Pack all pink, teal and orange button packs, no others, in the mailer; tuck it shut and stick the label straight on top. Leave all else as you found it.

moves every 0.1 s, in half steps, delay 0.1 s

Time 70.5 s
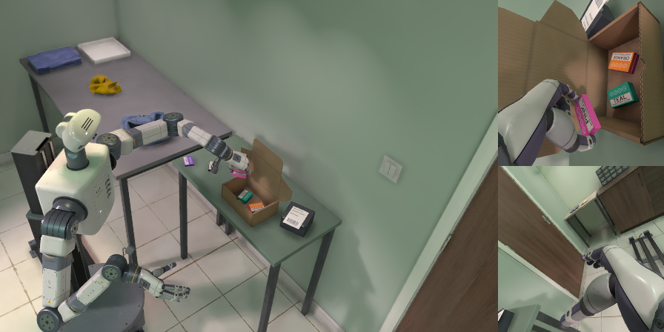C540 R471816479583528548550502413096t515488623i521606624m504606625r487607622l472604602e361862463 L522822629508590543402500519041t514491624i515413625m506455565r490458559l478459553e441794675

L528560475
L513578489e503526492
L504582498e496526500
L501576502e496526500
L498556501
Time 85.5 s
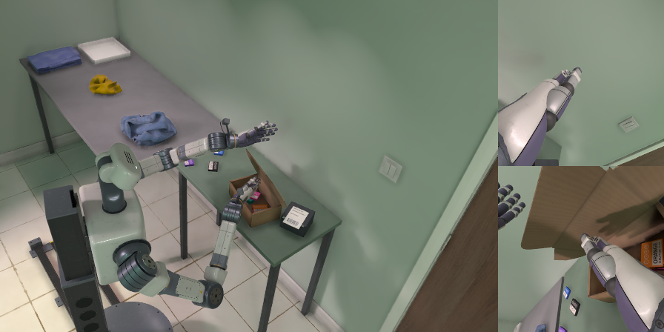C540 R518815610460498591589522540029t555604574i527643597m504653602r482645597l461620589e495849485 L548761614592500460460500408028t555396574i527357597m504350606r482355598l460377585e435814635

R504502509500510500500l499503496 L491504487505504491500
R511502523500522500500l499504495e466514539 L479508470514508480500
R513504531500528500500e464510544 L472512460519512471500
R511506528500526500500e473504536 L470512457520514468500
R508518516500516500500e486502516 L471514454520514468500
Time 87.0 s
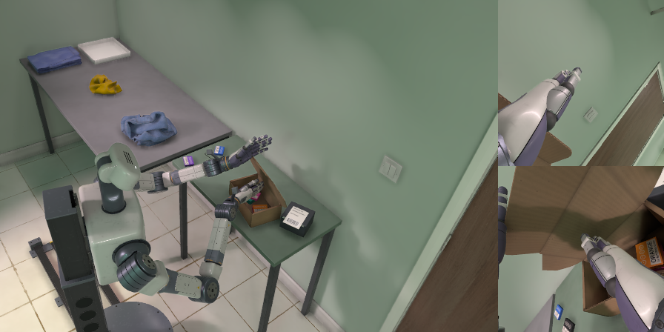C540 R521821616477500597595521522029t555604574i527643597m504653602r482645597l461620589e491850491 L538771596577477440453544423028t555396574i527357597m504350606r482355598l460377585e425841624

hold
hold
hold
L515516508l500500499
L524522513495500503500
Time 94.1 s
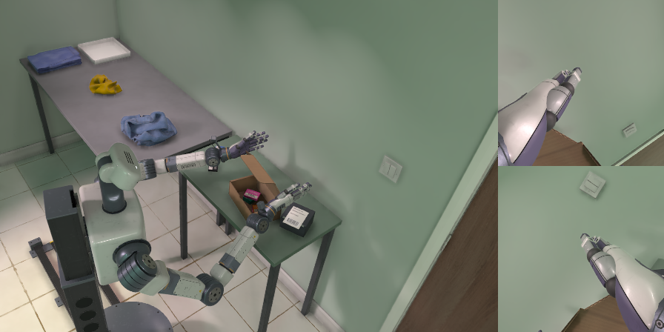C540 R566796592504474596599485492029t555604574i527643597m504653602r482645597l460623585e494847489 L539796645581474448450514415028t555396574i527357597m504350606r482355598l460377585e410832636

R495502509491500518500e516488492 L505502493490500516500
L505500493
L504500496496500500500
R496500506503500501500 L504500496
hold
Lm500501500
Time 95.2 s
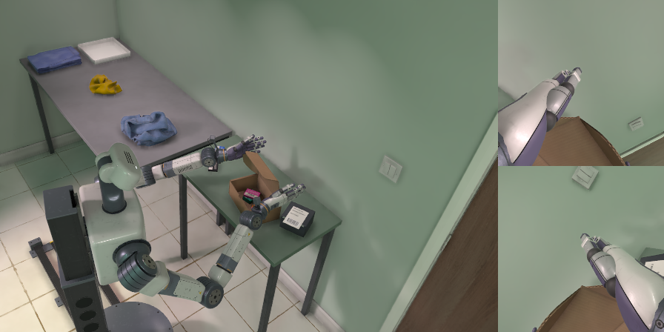C540 R559797593506480598600495493029t555604574i527643597m504653602r482645597l460623585e495848487 L536798638584481449449505414028t555396574i527357597m504350607r482355598l460377585e409840631

R455506531e472512525 L500504446
R462504532e482504522 L507504450497500499500
R468502534e488498521 L512502456
R473504531e491498518 L512502461
R475506526502500499500e493500512 L506504463501500497500
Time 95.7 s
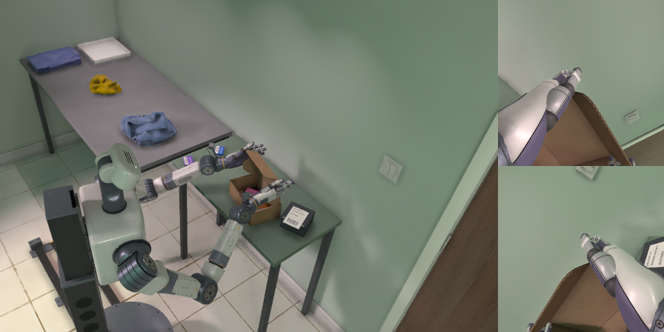C540 R549799601506480598600496493029t555604574i527643597m504653602r482645597l460623585e489851492 L537799626584480449449504414028t555396574i527357597m504350606r482355598l460377585e413851619

R472510511504500496500e489508501 L493510468502500495500l500503503
R468514498507498492500l499498502e481518489 L481516471502502490500l499503503
R463518489509496491500l498497503 L474520475501504488500l499503503
R463520487509494491500 L472522478501506488500m500496495l498503503
R466522485509490496500l497496504 L469522482499510489500l497504504
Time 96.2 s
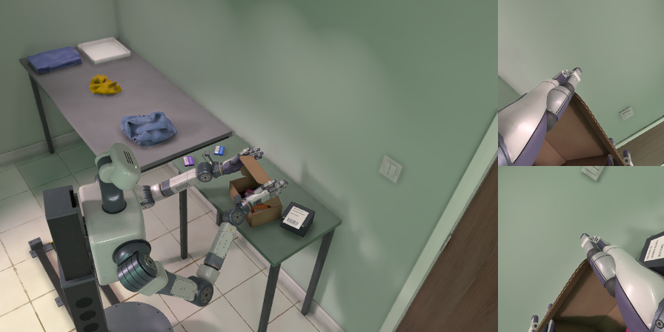C540 R542802600505476597599489493029t555604574i527643597m504653602r482645597l462626582e485854491 L532802620583477449450510414028t555396574i527357597m504350606r482355598l462375582e410856613

R471522483510484497500 L470522484496516491500m500497496l497503503
R472522480509480500500 L470524488494520492500m500501500l496503503
R474524479508478503500l496496504 L471526490493524495500
R477526480506478508500 L471528492491522500500m500496495
R478530482504480512500l496496504 L474532493488520504500l496505505
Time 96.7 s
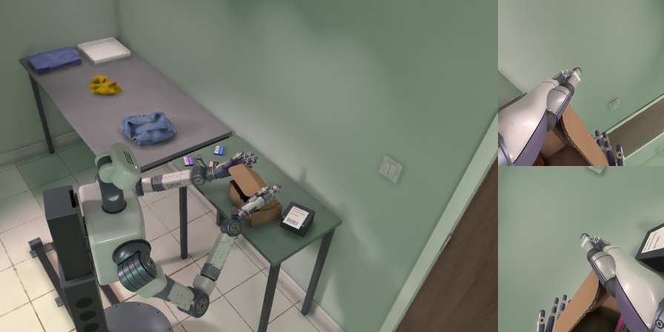C540 R535807595492472596599487505029t555604574i527643597m504653602r482645597l461625582e482859483 L523806617573471439440514421026t555396574i527357597m504352609r482355598l461374581e397850622

R481526489502486513500l495496505 L480528492489514505500l496505506
R489518496l495495505 L490518494491508504500l496506506
R499502507l496494506 L504502496494504501500m500501500l496506506
R510486515504498500500l497493508 L518486500498502496500
R516476519504500496500l497494506 L526478503500500496500m500496495l497505506
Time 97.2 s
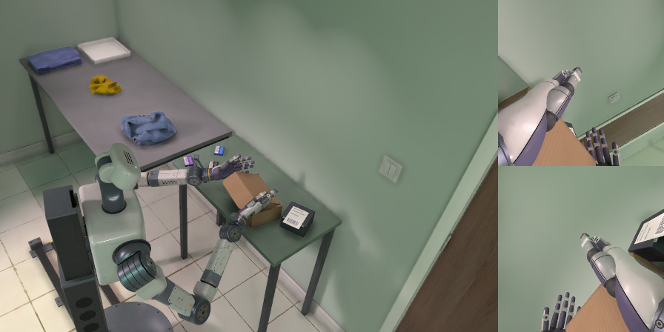C540 R533810592488471595599491510029t555604574i527643597m504653602r482645597l459624583e484860476 L520810617571471436435509424027t555396574i527357597m504352608r482355598l459376583e390844628

R519472520506500495500l498494507 L527474505501500493500m500494493
R519474511504500496500l499493507 L521476510499500494500l499505506
R520480495l500494507 L508482521l500507508
R522488480 L496488529499502498500m500501500l501507508
R520490472502496499500 L487488533503502501500
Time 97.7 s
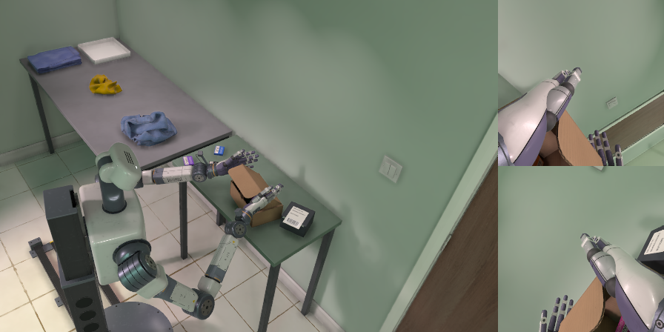C540 R538804593488471595599487508029t555604574i527643597m504653602r482645597l457618590e487857480 L524804621571470436437513423028t555396574i527357597m504349606r482355598l458381589e396843630

R519482471495496494500l502503497 L485480532508502507500m500496495l502497497
R517466471486496489500l502504496 L486464529517504516500m500494493l502495495
R516456470480494486500l502505495 L486454527524504522500l501495494
R516452470476494483500e602396421 L486452525527502523500
R514462475480496486500e576408438 L486464522520500519500m500501500
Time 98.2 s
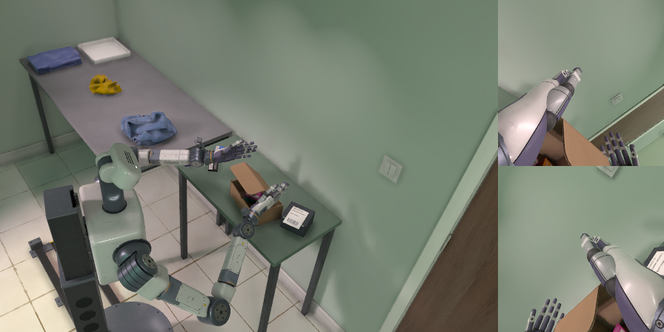C540 R542797586482482597597480514029t555604574i527643597m504653602r482645597l460622586e501846467 L521797628572487432433516427028t555396574i527357597m504349606r482355598l460378586e390822642

R509480487e537448466 L490480516
Re511482490 Lm500497495
hold
hold
hold
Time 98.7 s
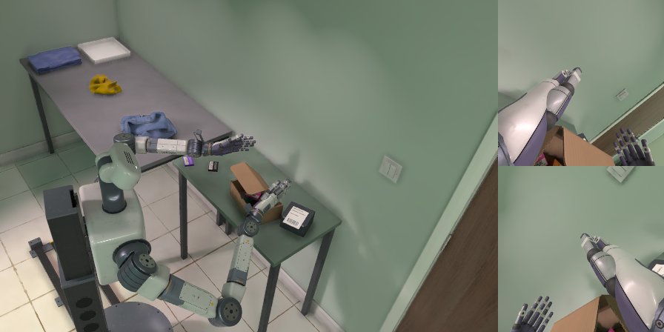C540 R544794584481489598596477516029t555604574i527643597m504653602r482645597l460623585e511834459 L519794631573496431433516428028t555396574i527357597m504350607r482355598l460378585e387808647

hold
Lm500501500
Lm500497496
L502498499
hold
hold
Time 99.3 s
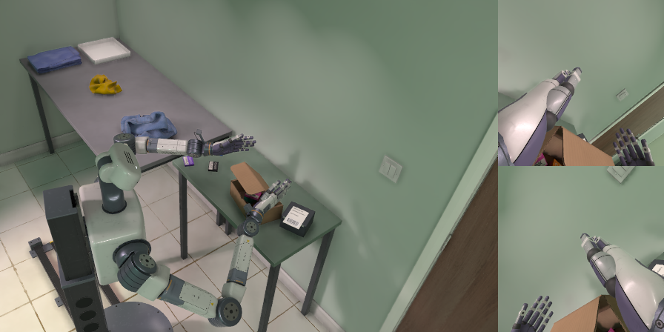C540 R544794584481489597596476516029t555604574i527643597m504653602r482645597l460623585e511834459 L519794631572496431433516428027t555396574i527357597m504350607r482355598l460378585e387808647

hold
Lt502501501i500501502
Lt517516510i498508510m500501501r500502501
Lt522544528i497517517m500515511r502510509l502502504
Lt503573543i495532523m500530516r503518515l505505507
Lt461589540i496523515m500534514r504524517l508511512
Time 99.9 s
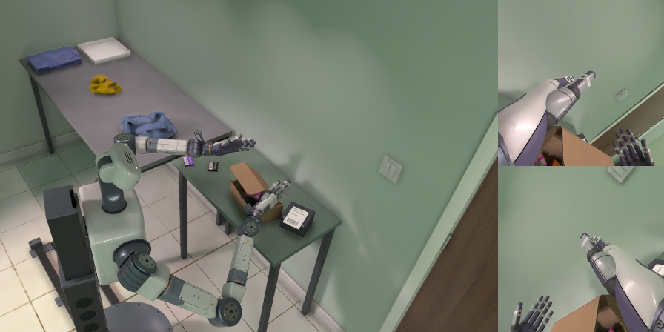C540 R544794584481489597596476516029t555604574i527643597m504653602r482645597l460623585e511834459 L519794631572496431433516428043t576424593i524370611m504360615r483362604l461378587e387808647

Lt445570523i498518509m500527506r503525514l509512511
Lt454543505r502518508l507513510
Lt477520497r501511504l504508506
Lt490509497
Rt503499501i500499501
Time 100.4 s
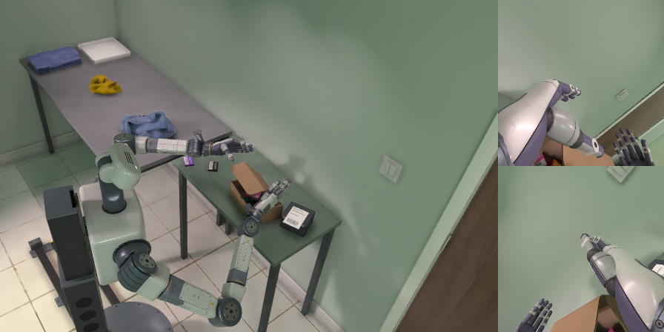C540 R544794584481489597596476516029t555604574i527643597m504653602r482645597l460623585e511834459 L519794631572496431433516428096t518510624i521396625m504394625r487392621l471395602e387808647

Rt518484510i499492509m500495505r500494506l500499500
Rt522456529i498480519m501482515r502461522l502483513
Rt502427543i498472522m502465520r505414510l510441516
Rt460411541i498473517m502463516r507407466l517422487
Rt445431523i499481510m501475508r505441448l514440461
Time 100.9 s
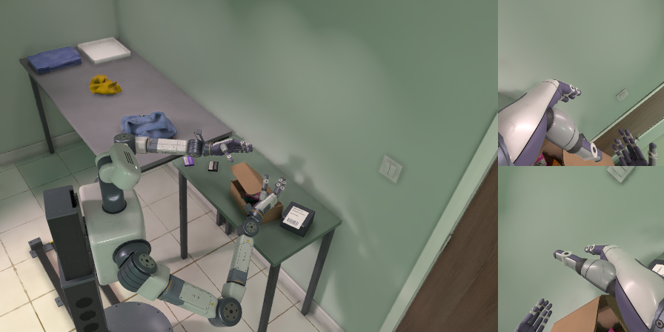C540 R544794584481489597596476516060t572548611i525620618m506626621r486576617l466580604e511834459 L519794631572496431433516428096t515512623i521396625m504394625r487393622l472395602e387808647

Rt454457505i499491504m500487503l512477464
Rt477479497m500495501l505498484
Rt490491497r500500496l502500494
R504502498497498499500t496507500i500494501m500492500l501501496 L502500499504500503500t500487502i500507501m500509501r500507500l500505503
R519514488491490491500t498513501i500488501m500488500l500500497 L509502500509494513500t500482502i500512501m500513501r500512500l500509505
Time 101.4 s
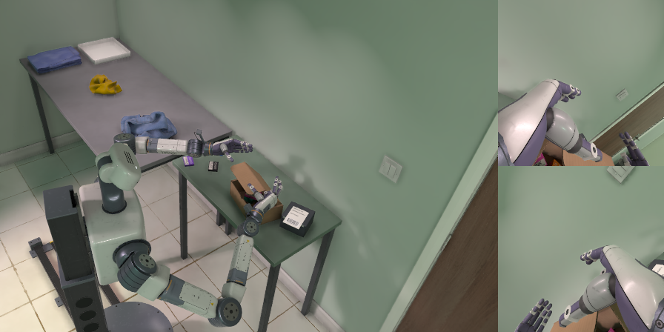C540 R544794584480489597596476517096t516488623i524605624m506606626r490540567l479539562e511834459 L519794631572496431433516428096t516512623i521396625m504394625r487393622l472396602e387808647

R534526479483482484500t499513501i500487501m500489500 L517500498514490524500m500513500r500512500l500509505
R543532474479478479500i500489500m500489500 L522500491519490529500t499490500i500506499m499511500r500512500l500510504
R542530477479478479500t500506500i500489500m500488500 L525498483521494530500t499496500i500507499m499505500r500510500l500506502
R539530483477480480500t500501499i500492500m500489500 L525502474524496531500t500497500i500502500m500505500r500505500l500505501
R534530488476482478500t500502498i500496500m500495500 L524500468526500530500t500499500i500503500m500504500r500503500
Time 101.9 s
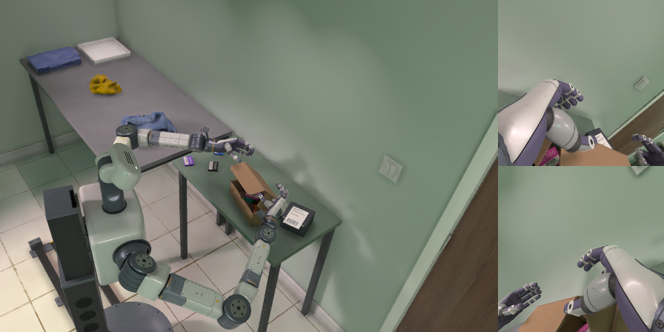C540 R552801579464508593587467536065t515506626i524585626m506587626r490540566l479539560e518819450 L525795629575522437434513426066t515492625i521412626m504411625r488412622l473413610e390798649

R531528491475484477500t500497500i500500499 L523500462525502528500t500499500i500499500m500501500
R530528494475484477500t501512500i500494500m500494499r500500498l500500499 L524498459525504528500t500495500i500502500
R527528500475486477500t500503500i500499500m500499500r500500499l501500500 L524500457527504527500t500500499i500499500m500501500
R524528504477486476500t500501499 L523500455527506527500t500496500i500502500m500503500
R520526508477488476500t500502499i500499500m500499500 L520500455526506525500t500503500m500501500
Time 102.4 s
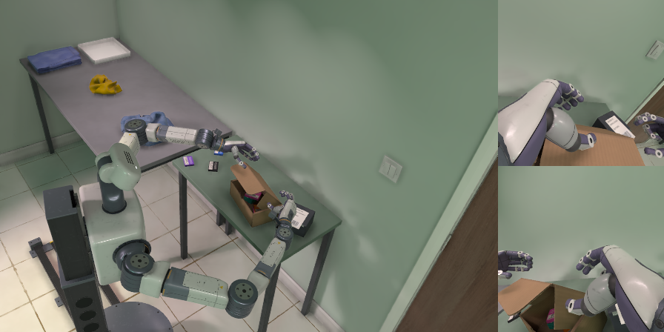C540 R559810577456536583573460556055t515511625i523581626m506581625r490540565l479539559e523802452 L530796619564554445429513431061t515490624i521412626m504414625r488414622l473416611e402790649

R518526509474490475500t500502500i500501500m500501500r500500501 L520498455526508525500t500502500e559462489
R517526512473490473500 L518498455528508526500
R516526514473492473500 L518498455530508525500
R514526520474494475500 L517500458529508523500
R513526522476494474500 L517502458527508523500
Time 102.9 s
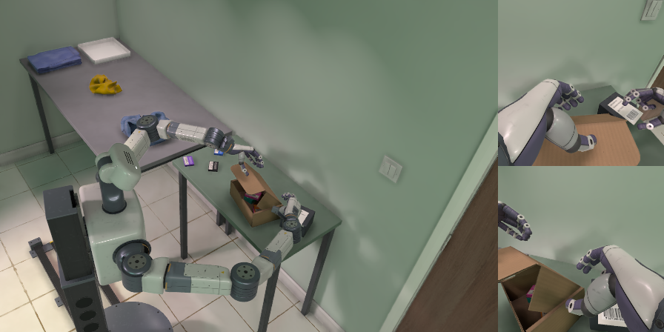C540 R564818579461563567558460571056t515512625i524582625m506582625r490540566l479539560e525792461 L534797607545579458422512439062t515491624i521414626m504414625r488414622l473416611e417781646

R510526524476496474500 L515500459527508523500
R508526525475498472500 L514500460529508523500
R507524528475498472500 L515500462529508523500
R506524530475498472500 L513502463529508523500e558456460
R503526534475500472500 L514502464528508522500
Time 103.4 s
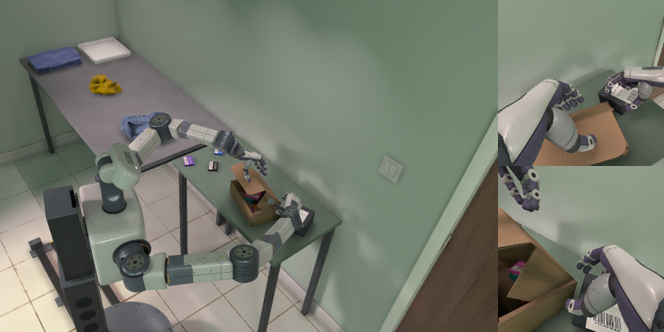C540 R567826585476583550546464581056t515512625i524582625m506582625r490540566l479539560e524783473 L537798598525594478415510448062t515491624i521414626m504414625r488414622l473416611e432772639

R502524535475502472500 L515500466528506522500
R499526538475504472500 L515502466529506523500
R500522536479504475500 L514502469528506520500
R500514522488502484500 L508502480517504512500
hold
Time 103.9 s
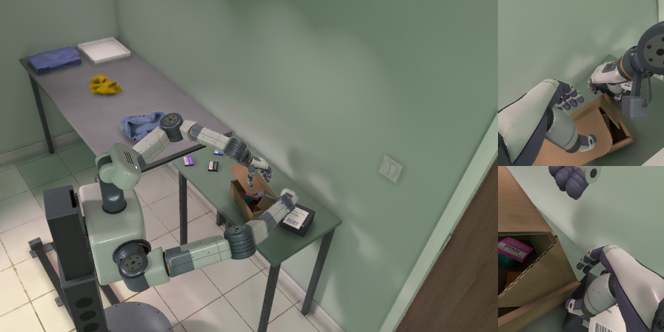C540 R568832594498595532540472587056t515512625i524582625m506582625r490540566l479539560e520775488 L540799590505600501411505455062t515491624i521414626m504414625r488414622l473416611e446763627

hold
hold
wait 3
L501502502
hold
hold
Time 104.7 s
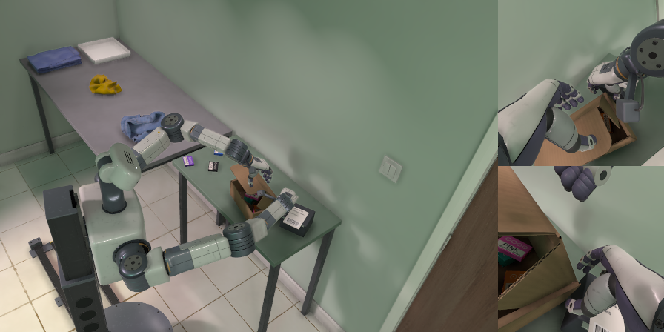C540 R568832594499595531540472587056t515512625i524582625m506582625r490540566l479539560e519774490 L540799590505600502411505455062t515491624i521414626m504414625r488414622l473416611e447763626

hold
R498518501509502496500 L499512498
R497534499520504490500 L499524498
R496542497522504491500 L500530500
R496532497521502492500 L500530500
R492520497 L500538500503500496500
